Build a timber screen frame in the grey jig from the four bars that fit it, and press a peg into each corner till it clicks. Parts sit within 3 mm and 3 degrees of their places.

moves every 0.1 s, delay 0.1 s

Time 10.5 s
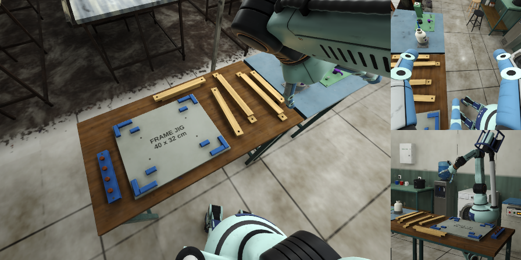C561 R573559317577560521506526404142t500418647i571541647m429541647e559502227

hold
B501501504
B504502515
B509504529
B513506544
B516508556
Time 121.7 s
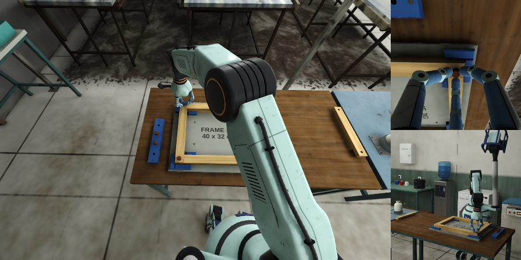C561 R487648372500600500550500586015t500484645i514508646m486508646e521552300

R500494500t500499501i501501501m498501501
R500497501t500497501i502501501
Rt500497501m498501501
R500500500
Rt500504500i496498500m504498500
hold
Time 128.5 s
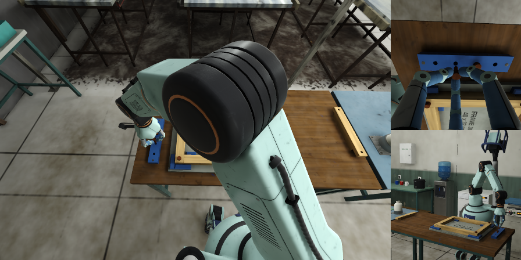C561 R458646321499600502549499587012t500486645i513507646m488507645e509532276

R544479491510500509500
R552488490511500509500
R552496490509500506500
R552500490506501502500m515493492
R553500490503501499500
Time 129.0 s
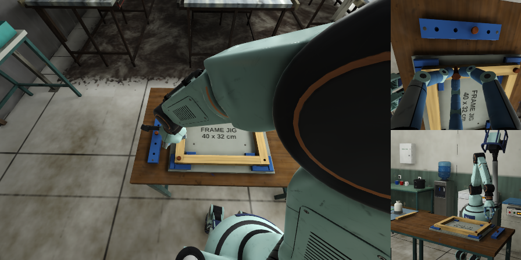C561 R481638316485597519550491586012t500486645i513507646m488507645e530514264

R553500490501500497500
R552500493498500495500
R550500501497500494500
R551500510496501494500
R550500517496501495500
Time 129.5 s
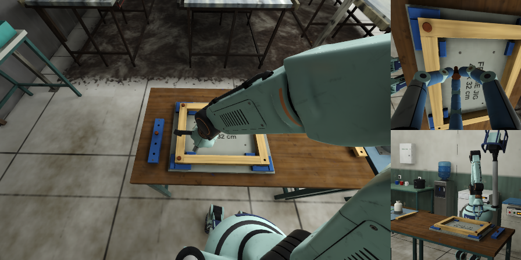C561 R510638314491598518550489586012t500486645i513507646m488507646e543508257

R550500518496500495500
R551500511497500495500
R552500503497500496500
R552500494497500497500i484493491
R551500488497501497500
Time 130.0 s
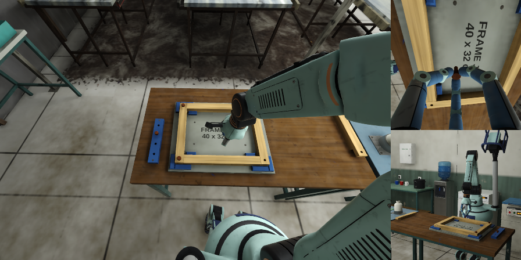C561 R537638318497599512549491587012t500486645i513507646m488507646e551508258

R550500483497501497500
R550500480496500497500
R548500478495500498500
R546501475494500498500
R539502475495500499500
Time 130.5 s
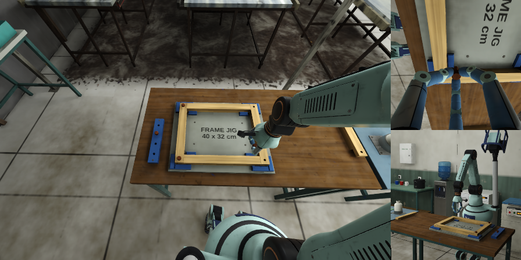C561 R564638307499600506550496587012t500487645i513508646m488507646e557506252

R532505477495500499500
R520509486
R508511494
R502507499499500500500
hold
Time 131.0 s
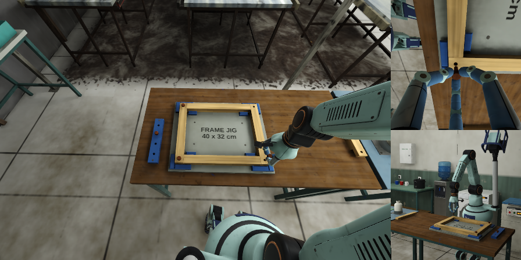C561 R575642298500600500549500587012t500487645i513508646m488507646e561506252

hold
hold
R500505499500500498500t500517491i477488485m522488485
R499509499501500496500t500520488i473486481m526486481
R499509500t500520488i473485480m527485480
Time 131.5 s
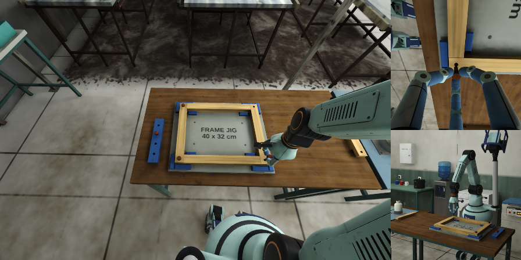C561 R576644298501600500549499587012t500487645i512508646m488507646e561507254

R499507500
R500508499i473485480
R500509500
R500510500
R500511500
